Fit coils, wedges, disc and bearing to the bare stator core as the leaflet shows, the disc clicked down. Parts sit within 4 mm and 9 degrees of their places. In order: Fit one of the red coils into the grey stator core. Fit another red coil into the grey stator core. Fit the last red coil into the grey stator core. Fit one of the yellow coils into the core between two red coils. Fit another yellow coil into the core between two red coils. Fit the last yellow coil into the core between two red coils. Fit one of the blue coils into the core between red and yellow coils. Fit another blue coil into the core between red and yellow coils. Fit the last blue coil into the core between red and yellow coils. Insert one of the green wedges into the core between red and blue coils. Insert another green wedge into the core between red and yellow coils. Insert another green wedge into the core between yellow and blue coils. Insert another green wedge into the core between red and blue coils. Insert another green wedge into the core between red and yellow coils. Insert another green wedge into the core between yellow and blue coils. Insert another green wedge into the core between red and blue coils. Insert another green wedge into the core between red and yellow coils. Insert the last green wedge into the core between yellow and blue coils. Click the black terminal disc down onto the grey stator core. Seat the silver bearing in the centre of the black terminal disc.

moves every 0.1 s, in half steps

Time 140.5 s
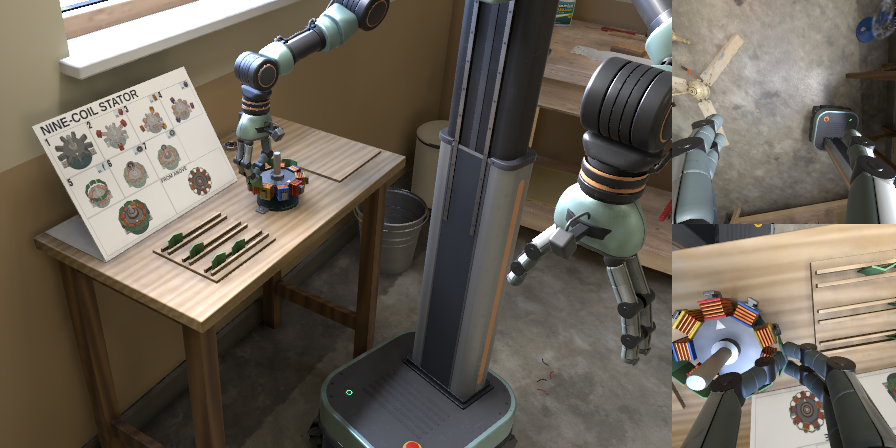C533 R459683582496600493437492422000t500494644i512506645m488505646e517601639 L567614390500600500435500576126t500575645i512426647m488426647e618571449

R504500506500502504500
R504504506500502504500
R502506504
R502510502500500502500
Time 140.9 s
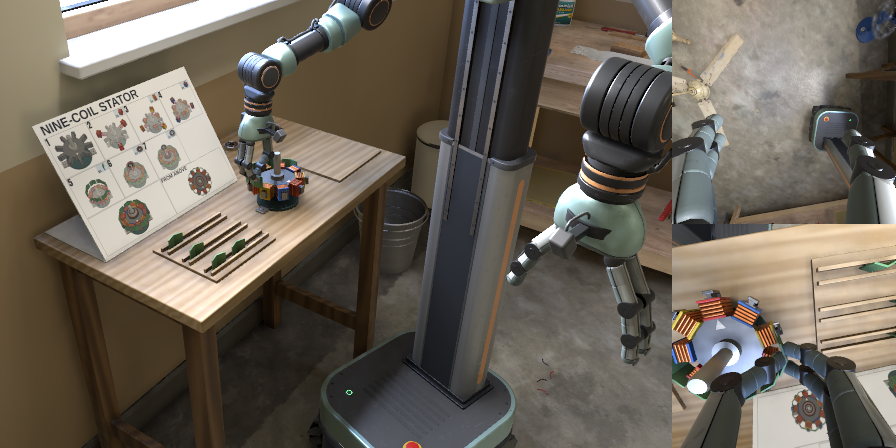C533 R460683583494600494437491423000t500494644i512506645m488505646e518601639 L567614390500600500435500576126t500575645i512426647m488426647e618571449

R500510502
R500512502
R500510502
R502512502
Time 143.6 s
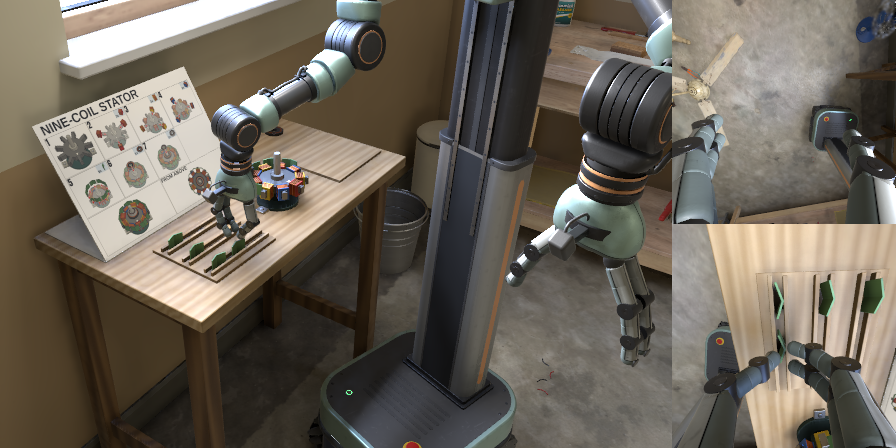C533 R454691537495600505416493554007t500487646i512512647m488512647e512608587 L567614390500600500435500576126t500575645i512426647m488426647e618571449

hold
hold
hold
hold
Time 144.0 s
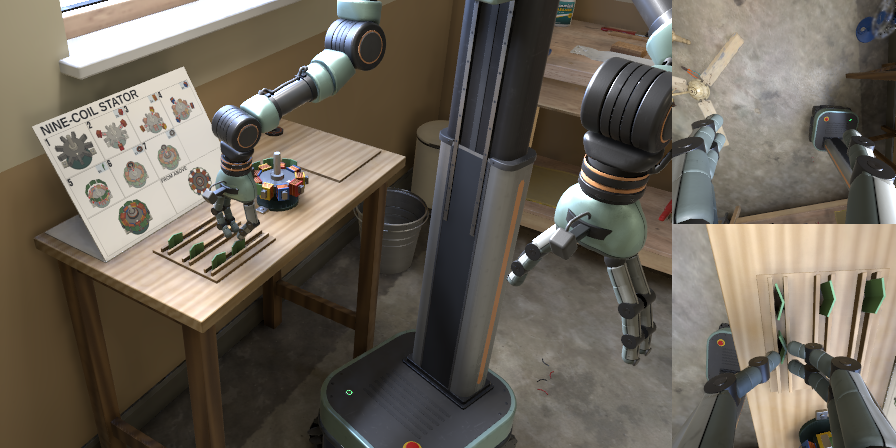C533 R454691537495600504417493556007t500487646i512512647m488512647e512608587 L567614390500600500435500576126t500575645i512426647m488426647e618571449

R500506504
R502514504500498502500
R502526504
R502532504500498500500t500504500i500495500m500495500
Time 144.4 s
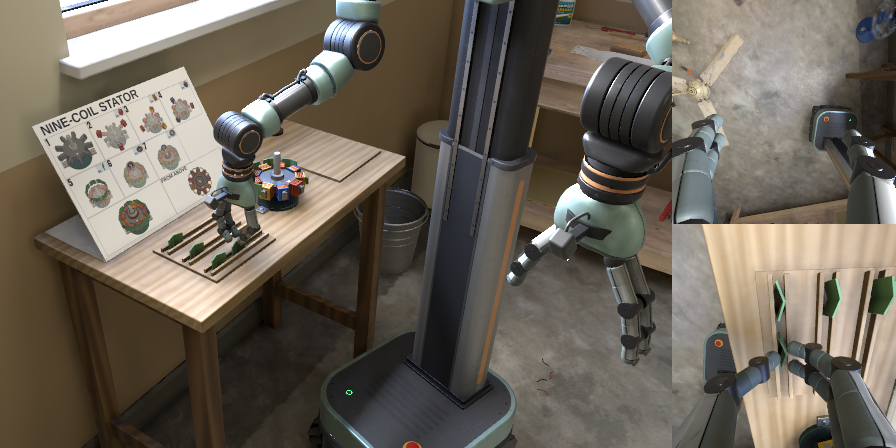C533 R454695537494600504417492555007t500487646i512512647m488512647e512608587 L567614390500600500435500576126t500575645i512426647m488426647e618571449

R500524504t500505500m500494500
Rt500505500i500495500
R500500502t500501499i500499499m500498499
Rt500505498i500496498m500496498
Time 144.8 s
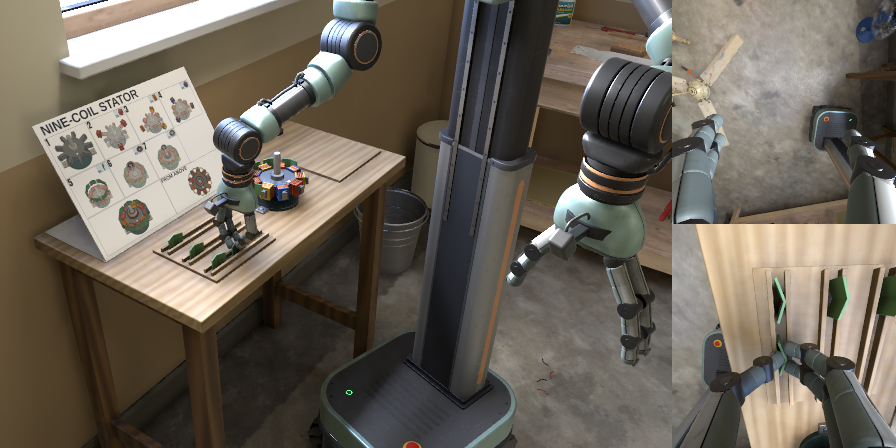C533 R454697537494600504416493554000t500491645i512507647m488507647e510608586 L567614390500600500435500576126t500575645i512426647m488426647e618571449

Rt500510495i500492496m500492496
R500496502t500515493i500488495m500489495
R500484502m500489495
R500468504500498500500i500490496
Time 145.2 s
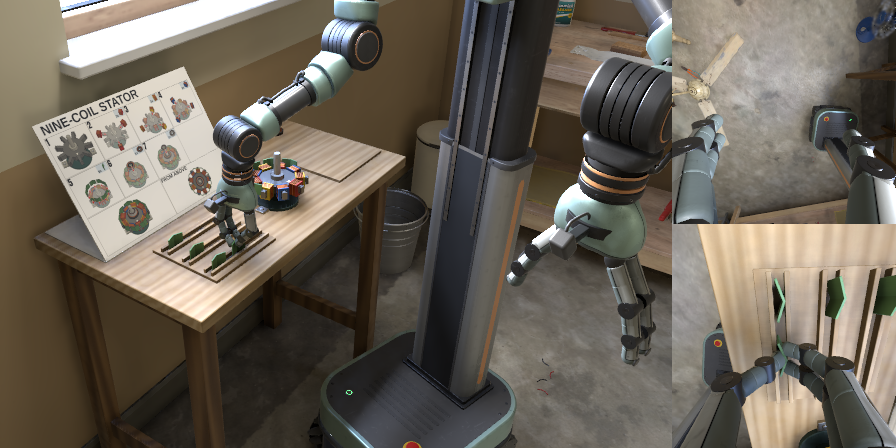C533 R454696537494600504416493554000t500494645i512505646m488505646e511608587 L567614390500600500435500576126t500575645i512426647m488426647e618571449

R503460508500492500500
R507458517500480500500
R513446533500452500500t500512494
R520438554500424500500
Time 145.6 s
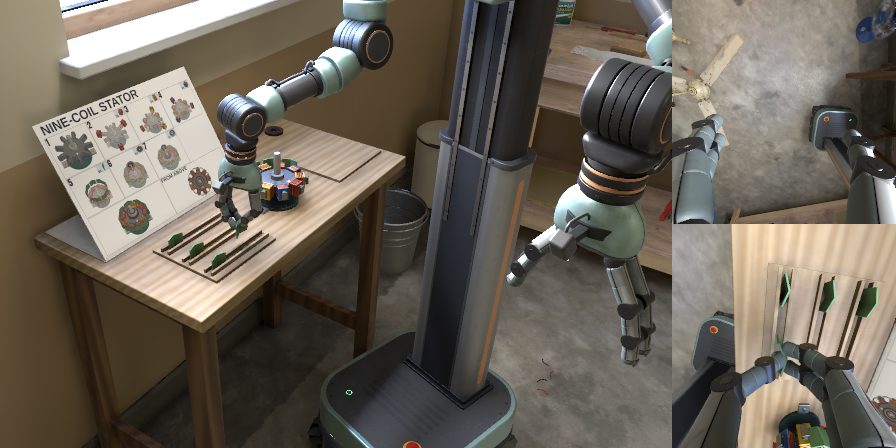C533 R456685542493600503406492532000t500494645i512505646m488505646e516609591 L567614390500600501435500576126t500575645i512426647m488426647e618571449

R527452568500404500500
R528474574500394500500
R528490578500388500500
R526496576500388500500
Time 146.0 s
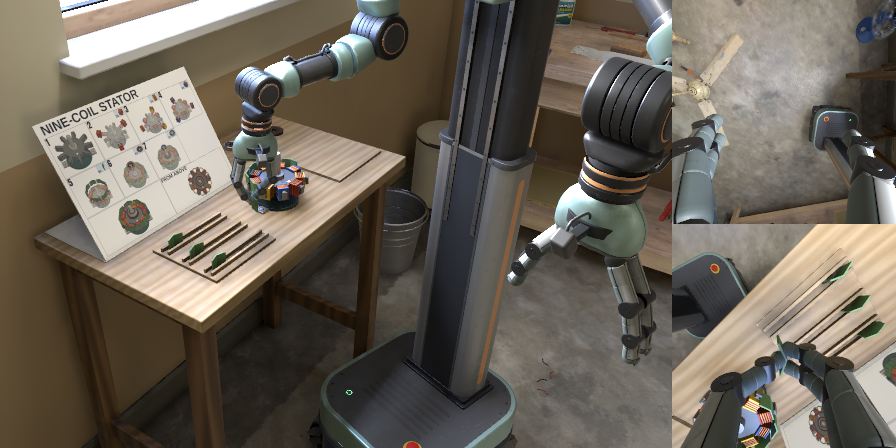C533 R462680557493600497409492459000t500494645i512505646m488505646e525609607 L567614390500600500435500576126t500575645i512426647m488426647e618571449

R526500574500390500500
R528500574498388500500
R528500576498388500500
R525498570498396500500
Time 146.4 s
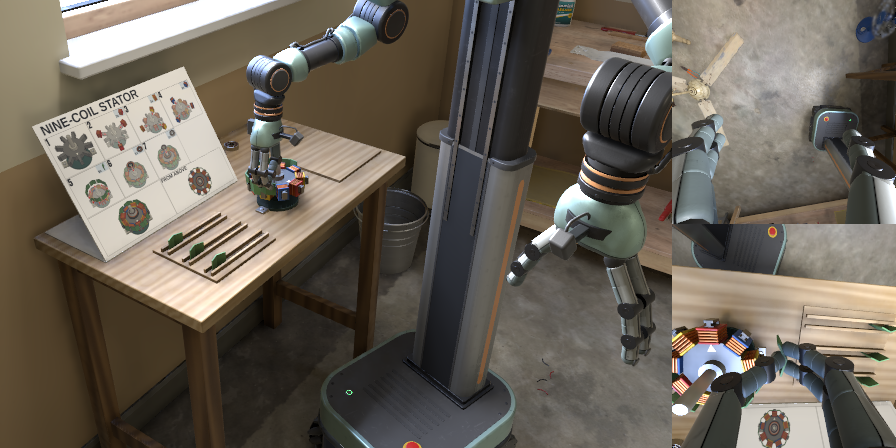C533 R467680570496600492458491410000t500494645i512505646m488505646e527605627 L567614390500600501435500576126t500575645i512426647m488426647e618571449

R520498556500418500500
R515502541500442500500
R508506521500468500500
R503510508
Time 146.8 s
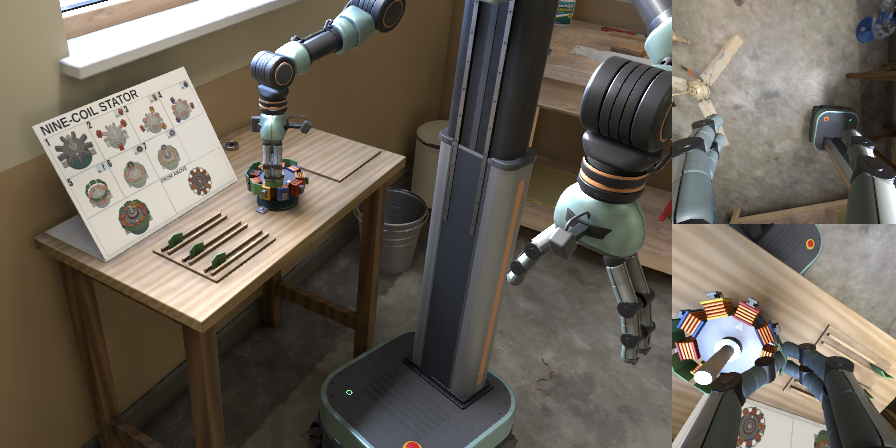C533 R470681578500600491502491400000t500494645i512505646m488505646e526602637 L567614390500600500435500576126t500575645i512426647m488426647e617571449

R502510502
R500508502
hold
R500502504
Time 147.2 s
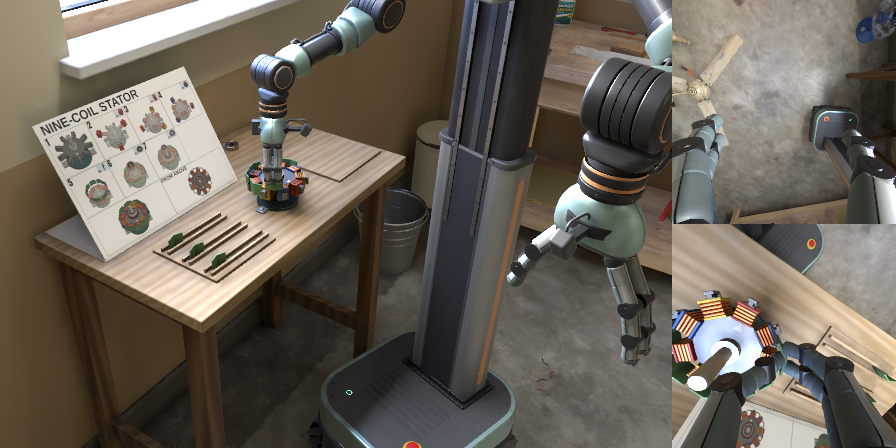C533 R470682578500600491501491400000t500494645i512505646m488505646e526602636 L567614390500600500435500576126t500575645i512426647m488426647e618571449

hold
Ri500489495m500490496
hold
hold
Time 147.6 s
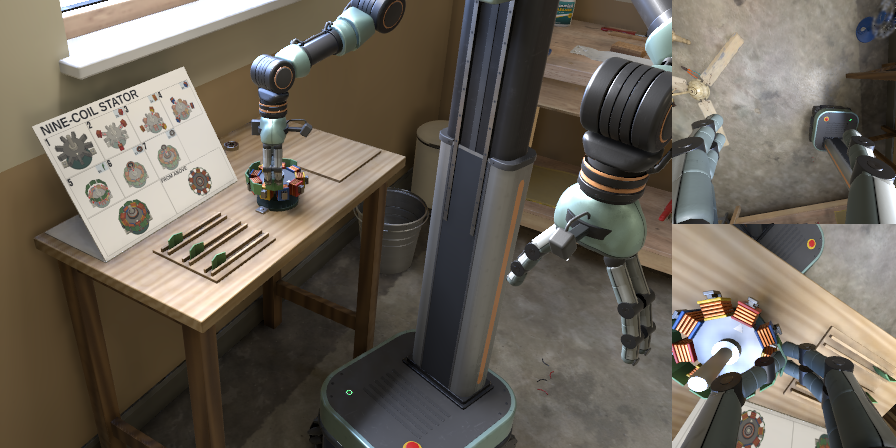C533 R470683578500600491501491400000t500494645i512505646m488505646e526602636 L567614390500600500435500576126t500575645i512426647m488426647e618571449

R500498502498502500500
R500498502498506500500
R500502504498508500500
R500506504500506500500
